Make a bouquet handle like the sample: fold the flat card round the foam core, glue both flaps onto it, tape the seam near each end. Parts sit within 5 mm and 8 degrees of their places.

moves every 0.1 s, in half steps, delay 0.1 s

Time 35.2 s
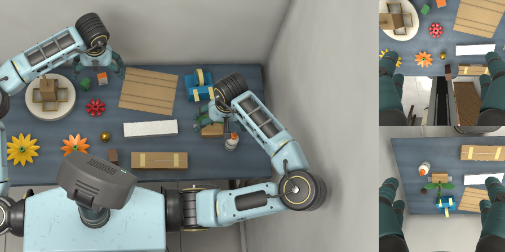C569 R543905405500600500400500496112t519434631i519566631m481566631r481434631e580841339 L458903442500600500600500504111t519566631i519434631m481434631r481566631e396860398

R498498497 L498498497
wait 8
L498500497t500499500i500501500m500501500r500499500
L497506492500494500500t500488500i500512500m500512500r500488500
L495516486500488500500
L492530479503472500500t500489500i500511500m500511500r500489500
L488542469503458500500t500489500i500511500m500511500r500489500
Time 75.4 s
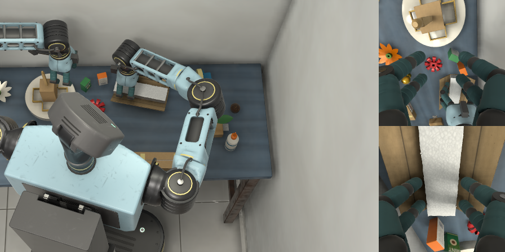C569 R477967460500600500482500402052t519465631i519534631m481534631r481466631e533885413 L431934454500600500517500599043t519530631i519470631m481470631r481529631e358865436

R548422470500510500500t500504500i500496500m500496500r500504500
R578414454500516500500t500503500i500495500m500495500r500505500
R600406440500522500500t500501500i500501500m500501500r500499500
R614398429498526501500i500501500
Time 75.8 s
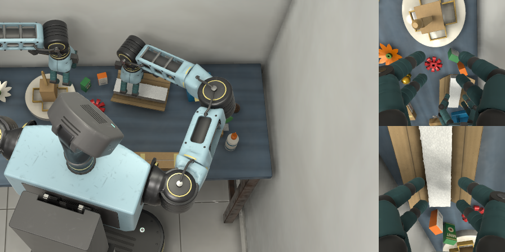C569 R484955456500600501476500403042t519470631i519529631m481529631r481471631e544878408 L431934454500600500517500599043t519530631i519470631m481470631r481529631e358865436

R619396426498530501500e614436412
R624398422497532500500
R624402422497536500500t500499500
R627406420497538500500
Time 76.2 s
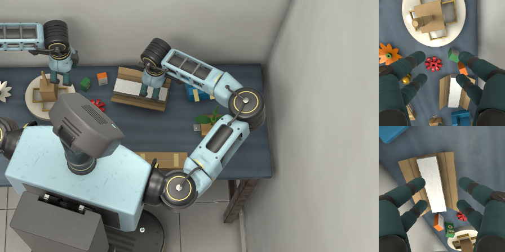C569 R502939446499600501462501408043t519470631i519530631m481530631r481470631e562869394 L431934454500600500517500599043t519530631i519470631m481470631r481529631e358867436

R629410419497540500500
R631416418497540500500
R635422417497540500500
R637432416497540500500
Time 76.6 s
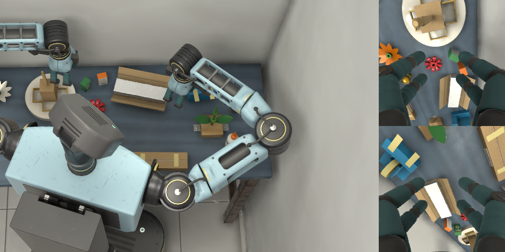C569 R522926434499600501444500417044t519470631i519530631m481530631r481470631e575866374 L431934454500600500517500599043t519530631i519470631m481470631r481529631e358867436

R640444413496540498500e543518355
R643468411496538498500e530528357
R643494411498536497500
R629542419499534498500
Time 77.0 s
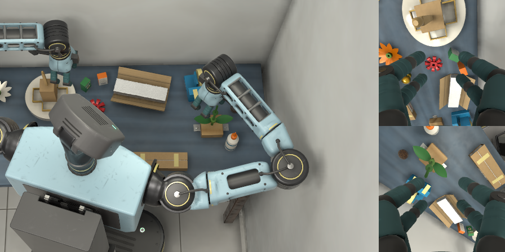C569 R543918421499600501428500430044t519470631i519530631m481530631r481470631e580870351 L431934454500600500517500599043t519530631i519470631m481470631r481529631e358866436

R607580430499530498500
R577606449499526498500
R548610468498520497500
R526592481498514497500
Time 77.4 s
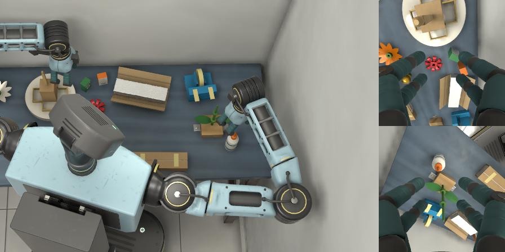C569 R559929412499600501418500442044t519470631i519530631m481530631r481470631e580877337 L431933454500600500517500599043t519530631i519470631m481470631r481529631e358866436

R510568490
R503540493
R499520496500502500500
hold
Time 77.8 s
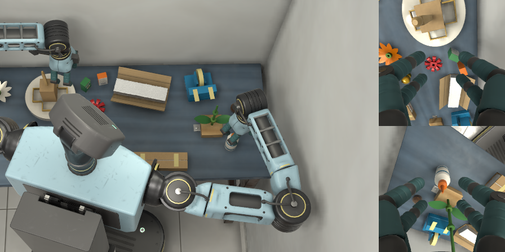C569 R561939410500600500416500446044t519470631i519530631m481530631r481470631e580878336 L431934454500600500517500599043t519530631i519470631m481470631r481529631e358866436

R499500498
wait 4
R497498500
hold
hold
hold
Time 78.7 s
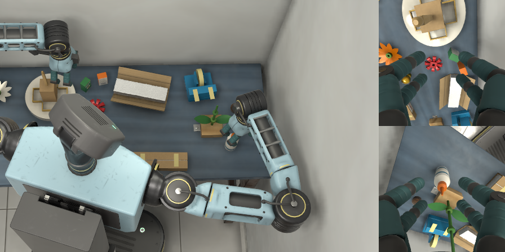C569 R561940410500600500416500446044t519470631i519530631m481530631r481470631e580878336 L431934454500600500517500599043t519530631i519470631m481470631r481529631e358866436

hold
Le500520503
Le495544504
L499500498e496562505
Le492568503
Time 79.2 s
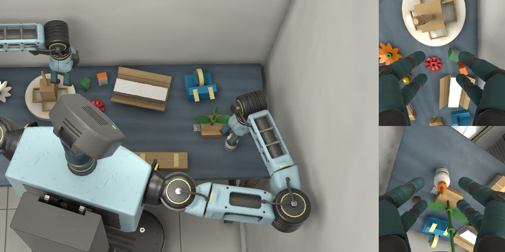C569 R561940410500600500416500446044t519470631i519530631m481530631r481470631e580878336 L431933454500600500517500599043t519530631i519470631m481470631r481529631e357871436

Re501500502 Le497568502
Le500566500
Le502570499
Le507564500
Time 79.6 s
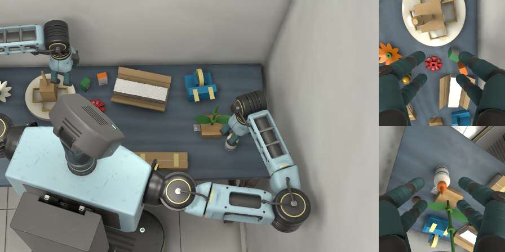C569 R561940410500600500416500446044t519470631i519530631m481530631r481470631e580878336 L431934454500600500517500599043t519530631i519470631m481470631r481529631e357881436

hold
hold
hold
hold
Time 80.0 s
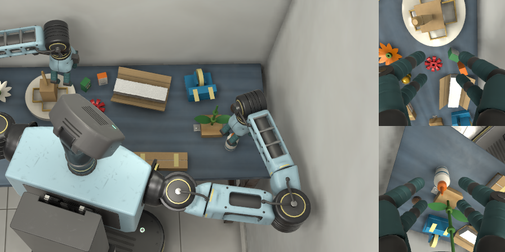C569 R561940410500600500416500446044t519470631i519530631m481530631r481470631e580878336 L431934454500600500517500599043t519530631i519470631m481470631r481529631e357886436

hold
R495514504
R491534509
R488560514
R488578514
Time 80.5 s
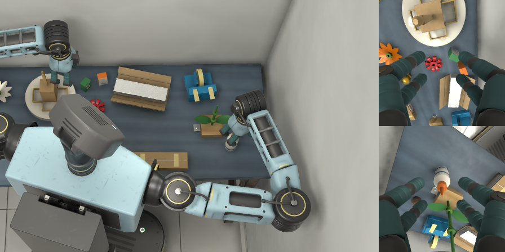C569 R561942411500600500416500446044t519470631i519530631m481530631r481470631e580878338 L431934454500600500517500599043t519530631i519470631m481470631r481529631e357886436

R490584510
R494582505t500506500i500494500m500495500r500506500
R496568501t500512500i500488500m500488500r500512500
R497550500t500512500i500488500e502502516
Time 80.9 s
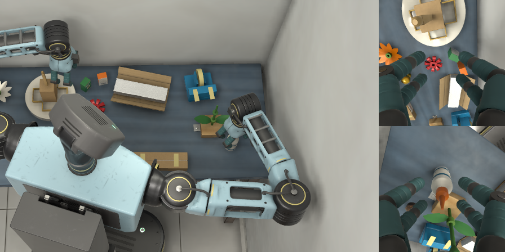C569 R559955413500600499416499446038t519473631i519527631m481528631r481472631e581880343 L431934454500600500517500599043t519530631i519470631m481470631r481529631e357886436

R499530498t500511500i500489500m500489500r500511500e502500513
Rt500502499i500496499m500496499r500504499e500496507
Rt500506498i500491497m500491497r500509497
Rt500507497i500489496m500490496r500511496
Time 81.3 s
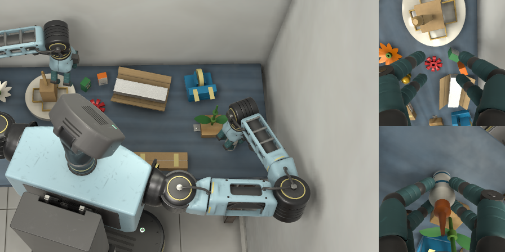C569 R559960413500600500416499446017t519483631i519517631m481517630r481483631e581879344 L431934454500600500517500599043t519530631i519470631m481470631r481529631e357886436

Rm500490497
hold
hold
R505492496501500502500 L506494495500500497500t500498500i500503500m500504500r500497500
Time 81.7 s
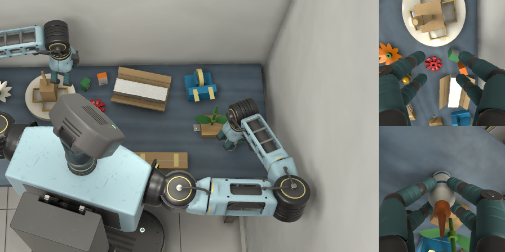C569 R559960413500600500416500446012t519486630i519514630m481515630r481485630e581879344 L431934454500600500517500599043t519530631i519470631m481470631r481529631e357886436

R513480493502500506500 L516486491499500491500t500494498i500509498m500509498r500491498
R519456491505500514500 L533474484494500482500t500497500i500503500m500503500r500497500
R517432490508502524500 L547464476490500470500i500500501r500501500
R500406493513500535500 L559454469487500458500t500501501i500497501m500497501r500503501
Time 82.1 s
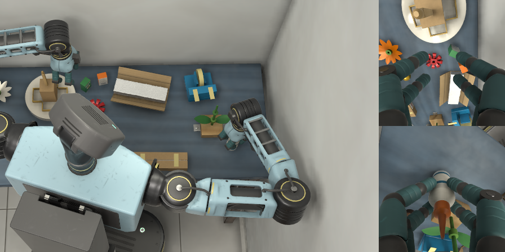C569 R561957413496600501416497446012t519486630i519514630m481515630r481485630e580879339 L434932453505600498517501599034t519526631i519475630m481475631r481525630e358886436

R480392497515500544500i500490496m500490496r500511496 L567448466483500446500t500501500m500498500
R461388501516500553500t500507498i500488495m500488495r500512495 L569446465481500440500
R447392506518500559500i500487495m500487495r500514495 L567448466479500434500
R440400509520500562500 L565452467478500432500
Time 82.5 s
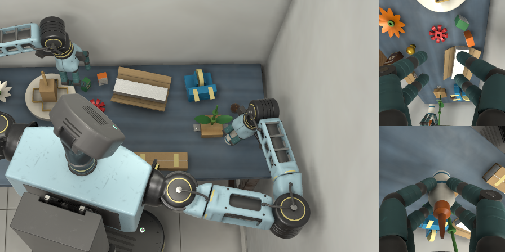C569 R558941412474596508418482446011t519486630i519514630m481515630r481485630e579879331 L445924448531595490518504598038t519527631i519473631m481473631r481527631e355886434

R435406510520500562500 L564452469479500431500
R432412512520500565500i500488495 L562454470479498431500
R431416513520500565500r500514494 L562454470479498431500
R429420514520500565500e494508492 L563456471478498429500
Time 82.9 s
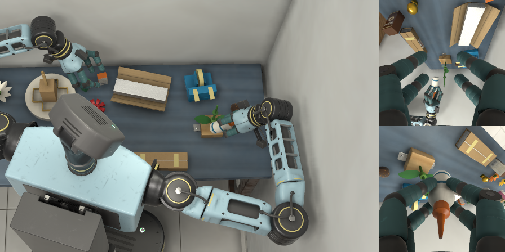C569 R548927414445582517427463443011t519486630i519513630m481514630r481485630e578880328 L456917443561577481520508598038t519527631i519473631m481473631r481527631e350888429

R426424514520500565500e495510494 L563456471477500430500
R423428514520500565500e499508496 L565454470478500429500
R420430516520500565500e498506501 L567454469479498431500
R414430518520500565500e501504504 L571452468479498431500
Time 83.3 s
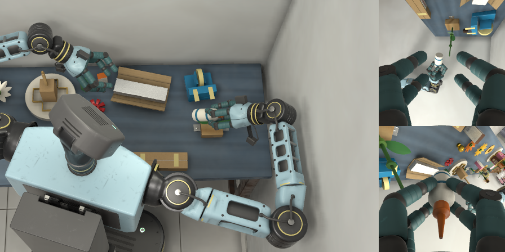C569 R537915417422557524442447438011t519486630i519513630m481514630r481485630e578881327 L466909438584548473524512596038t519527631i519473631m481473631r481527631e349893427

R410430519520500565500 L574452466479498434500
R402432522519500563500 L573450467481498440500
R398436522518502559500 L568454471484498450500
R399446524515502551500 L556462474487498462500
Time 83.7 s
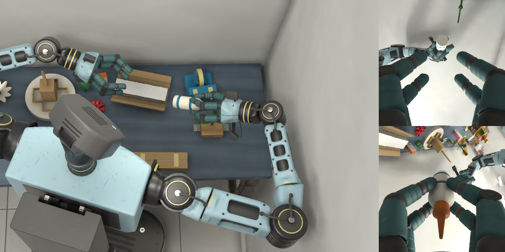C569 R523904420408526528462437432011t519486630i519513630m481514630r481485630e578881329 L478901433594515471528513595038t519527631i519473631m481473631r481527631e354903428

R405456522512502543500 L540472481491498474500
R421472518508500531500 L524482485
R441484513505500521500 L513490491497500492500
R463494507 L516496491
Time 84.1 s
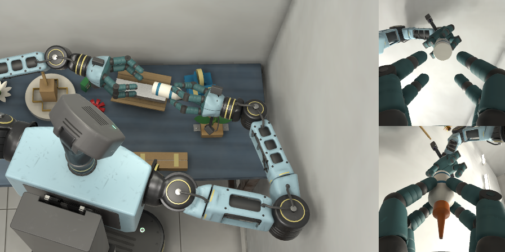C569 R509897423405504530475435428011t519486630i519513630m481514630r481485630e580880335 L485897431596501471529513595038t519527631i519473631m481473631r481527631e358908429

R480498502 L526498488
L543498484
L552498480t500494500i500506500m500506500r500494500
L550500481t500488500i500512500m500512500r500488500
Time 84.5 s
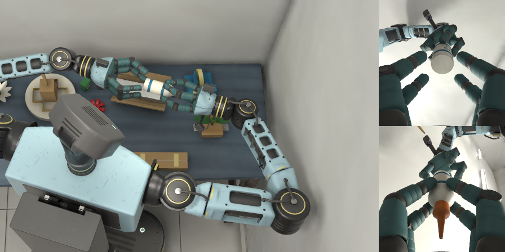C569 R506896424404500530477435428011t519486630i519513630m481514630r481485630e580880336 L489896429596500471529514595038t519527631i519473631m481473631r481527631e363909432

L540500483t500495500i500505500m500505500r500495500
L525500490t500495500i500506500m500505500r500495500
Lt500495500i500506500m500505500r500495500
Lt500495500
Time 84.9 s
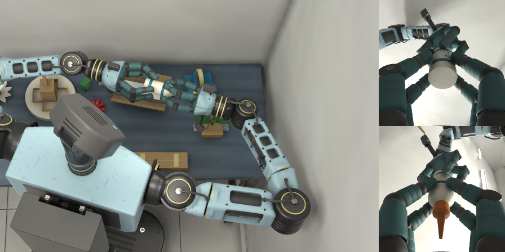C569 R506897424404500530477435428011t519486630i519513630m481514630r481485630e580880336 L495897427596500471529514595021t519518631i519481631m481481631r481519631e368908435

Lt500501500i500506500m500505500r500495500
Lt500498499i500504499m500503499r500497499
Rt499507497i501489495m501488495r501514494 Lt500493497i500509496m500508496r500491496
Lt500490497i500511495m500510496r500488495
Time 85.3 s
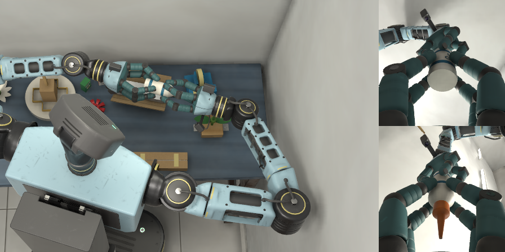C569 R506897424404500530477435428011t519486630i519513630m481514630r481485630e580880336 L496897427596500471529514595015t519517631i519485632m481484631r481517632e368908435

hold
Lt500493498
hold
Lm500509497
Lr500489496
hold
Ri501489496m501488495r501514494
hold
hold
L496498498
L494498499
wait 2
Rt499506498i501488496m501488495r501514494 Lt499493497i500512495m500511496r500488495
Ri501488496m501488495r501514494 Lt499492497i500514494m500512495r500486494
Ri501488496m501488495r501514494 Lt499491496i500515493m500514494r500484493
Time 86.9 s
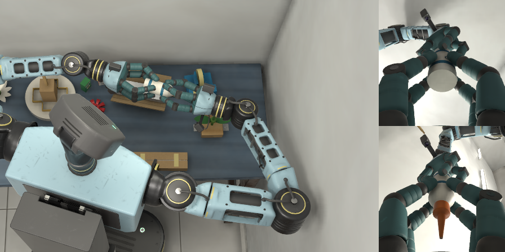C569 R506896424404500529478435428011t519487630i519513630m481514630r481486630e580879336 L495897427596500471529514595011t519514630i519486631m481486630r481515631e368908435

Ri501489495m501488495r501514494 Lr500485494
Rt500503499i501494498m501494498r501507497
Rt500501500i500500499m500501500r500501500
Rt500498500i500502500m500502500r500498500
Rt500496500i500504500m500504500r500496500
Rt500490500i500510500m500509500r500491500
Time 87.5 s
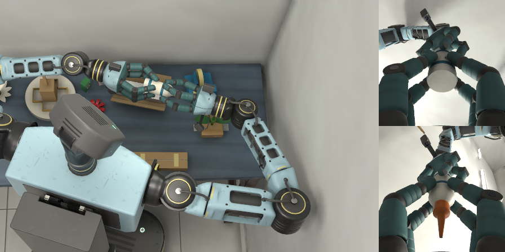C569 R506897424404500530477435428016t519484630i519516630m481517630r481483630e580880336 L495897427596500471529514595011t519514630i519487630m481486630r481515630e367908435

Rt500489500i500512500m500511500r500489500 Lt500495498i500509496m500508497r500490496
Rt500492501i500509501m500507501r500492501
Rt500497501i500504501m500503501r500497501
R505498496t500496501i500505501m500504501r500495501 L492498499
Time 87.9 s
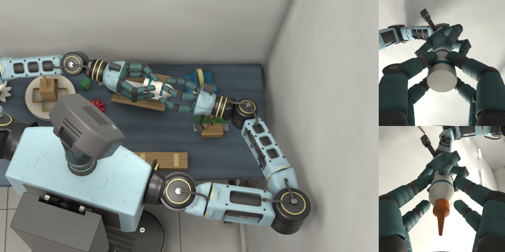C569 R506897424404500530477435428037t519474631i519526631m481526631r481474631e580880336 L495897427596500471529514595011t519514630i519486630m481486630r481515630e367908435

R514498492r500496500 L481498504
R535498487i500503500 L461498508
R555498480 L440500516
R559500479m500501500 L431512528
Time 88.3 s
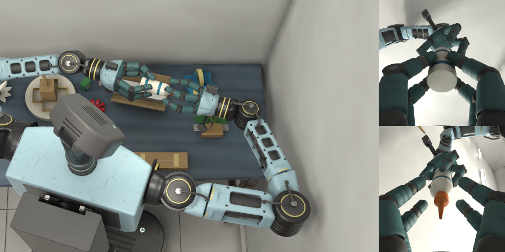C569 R510896423405500530477435428043t519471631i519530631m481529631r481470631e580880333 L491896429596500471529514595011t519514630i519486630m481486630r481515630e364908433

R543500484 L437534543t499493498i501512495m501511496r501488495
L450554554503500508500t499492498i501513495m501512495r501486495
L462566560508500521500t499491497i501515494m501514494r501485494
L469564557513500538500i501515494m501514494r501485494
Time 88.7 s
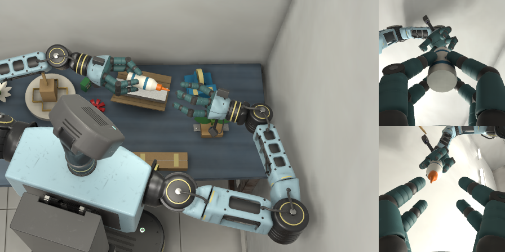C569 R516897421405500530477435428043t519471631i519530631m481530631r481470631e579881331 L483903436596504471528513595011t519514630i519486630m481486630r481514630e358910427

L475554548516500553500t499495498i501510496m501509496r501490496
L479544540519500560500i501510496m501509497r501490496
L481536536520500565500i501510496m501509497r501490496
L483534532521500566500i501510496r501490496
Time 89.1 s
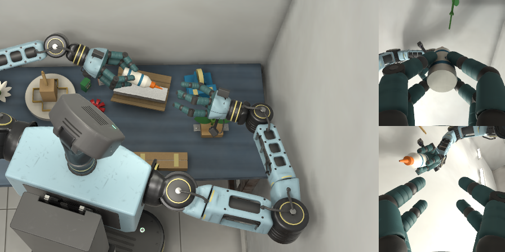C569 R516897421404500530477435428043t519471631i519530631m481530631r481470631e579881331 L479911443590532472526513596011t519514630i519486630m481485630r481515630e358900432

L485532531521498566500
L486530528523498565500
L487528527523498565500
L489528525523498565500t500494498i501511496m501511496r501489496
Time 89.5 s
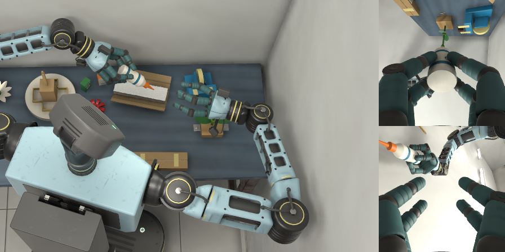C569 R516897421404500530477435428043t519471631i519530631m481530631r481470631e579881331 L477917447574564477521510597011t519514630i519486630m481485630r481515630e363892439

L490530524521500566500t500493497i501512495m501512495r501488495
L490532524521500566500t500492497i501514494m501514494r501486494
L492532523521500566500t499491497i501515494m501514494r501485494
L491536521523500565500t499492497i501515494m501514494r501485494
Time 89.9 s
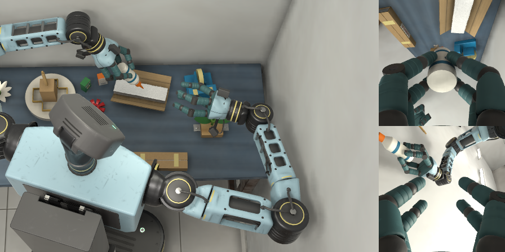C569 R516897421404500530477435428043t519471631i519530631m481530631r481470631e579881331 L475923451547587485518507598011t519514630i519487630m481486630r481514630e374886446

L491538521523500565500i501515494m501514494r501485494
L489546523523500565500i501514494m501514494r501485494
L489556525521500564500
L490562524516500553500
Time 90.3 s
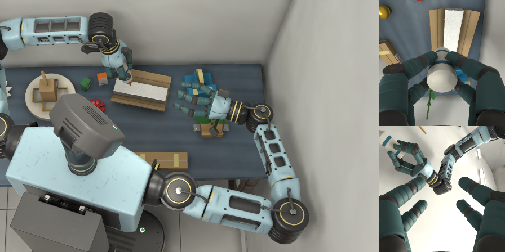C569 R516897421404500530477435428043t519471631i519530631m481530631r481470631e579881330 L473930455515599495517502599011t519514630i519487630m481486630r481514630e389881450

L490564520510500535500
L491560511
L492554506t499493498i501512495m501511496r501488495
L496542501t499495498i501510496m501509496r501490496
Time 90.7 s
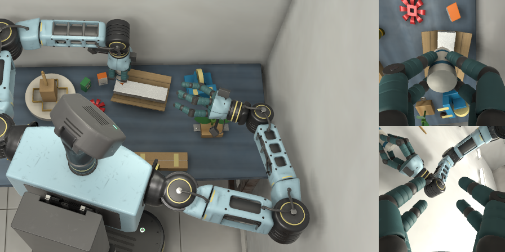C569 R516897421404500530477435428043t519471631i519530631m481530631r481470631e579881330 L472940458500600500516500599011t519514630i519487630m481486630r481514630e395883451

Li501510496r501490496
Li501510496m501509497r501490496
Li501510496m501509497r501490496
hold
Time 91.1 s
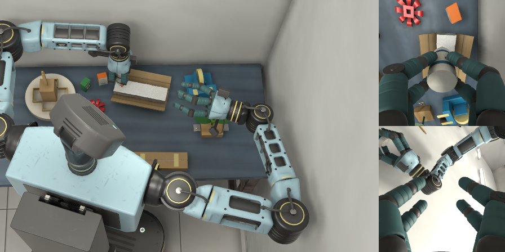C569 R516897421404500530477435428043t519471631i519530631m481530631r481470631e579881330 L472943458500600500517500599011t519514630i519487630m481485630r481515630e396884451

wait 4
R496498498
hold
hold
hold
L496500498
L496504498
L496508498
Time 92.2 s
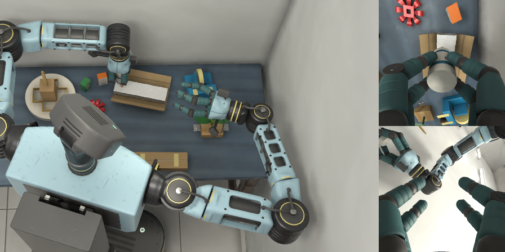C569 R516896421404500530477435428043t519471631i519530631m481530631r481470631e579881330 L472943458500600500516500599011t519514630i519487630m481485630r481515630e395884451

L498510497
L498510497
L499510498
L499510498
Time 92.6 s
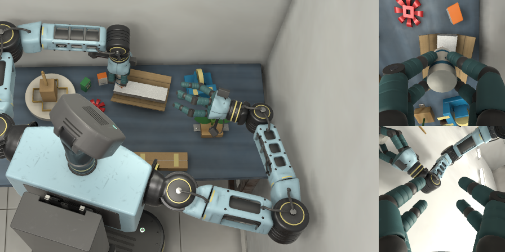C569 R516896421404500530477435428043t519471631i519530631m481530631r481470631e579881330 L472945458500600500517500599011t519514630i519487630m481485630r481515630e395885451

L497510500
L497508500
L497508500
L497510500t500494498i501511496m501511496r501488495
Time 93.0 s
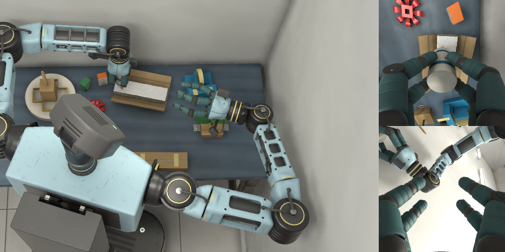C569 R516896421404500530477435428043t519471631i519530631m481530631r481470631e579881330 L472946458500600500517500599011t519514630i519487630m481485630r481514630e395886451

L497500500t500492498i501513495m501514495r501486495
Lt500492497i501514494m501514494r501485494
Li501514494m501514494r501485494
Lt499492497i501514494m501514494r501485493
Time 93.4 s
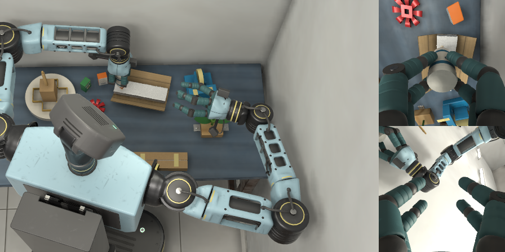C569 R516897421404500530477435428043t519471631i519530631m481530631r481470631e579881330 L472946458500600500517500599010t519513630i519487630m481486630r481514630e395886451

Li501515494m501514494r501485493
hold
Rt500502500i500497500m500497500r500502500 Lt499493498i501513495m501512496r501487495
Rt500503499i500495499m500495499r500504499 L499496498t499495499i501510497m501509497r501490497
Rt500502500i500498500m500499500r500501500 L500494497i501510496m501509496r501490496
Ri500499500m500499500r500502500 L506494495i501510496m501509496r501490496
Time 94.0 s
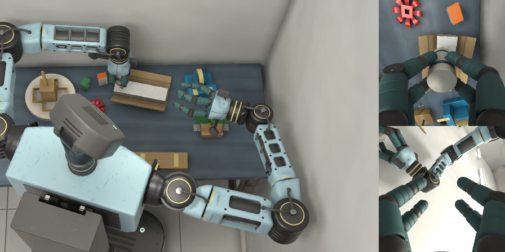C569 R516896421404500530477435428038t519473631i519527631m481527631r481472631e579881330 L472946458500600500517500599011t519514631i519486631m481486630r481515631e395886451

L514494495i501510496m501509497r501490496
L530496493
L546498489
L559498487
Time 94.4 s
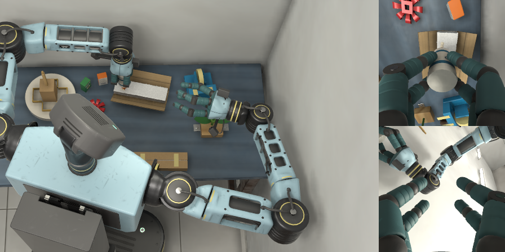C569 R516896421404500530477435428038t519473631i519527631m481527631r481473631e579881330 L475945458500600500516500599011t519514631i519486631m481486630r481515631e399885451

L565498485502500499500
L568498485
L570498484
L570498484
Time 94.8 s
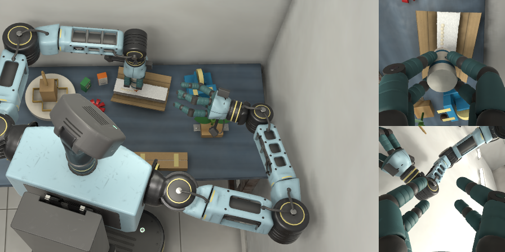C569 R516896421404500530477435428038t519473631i519527631m481527631r481473631e579881330 L486945456500600500517500599011t519514631i519486631m481486630r481515631e410886450

L570498484
L568498485t500494497i501511495m501511495r501488495
L567498486i501510496m501510497r501489496
L556498499t499493497i501512495m501511495r501488495
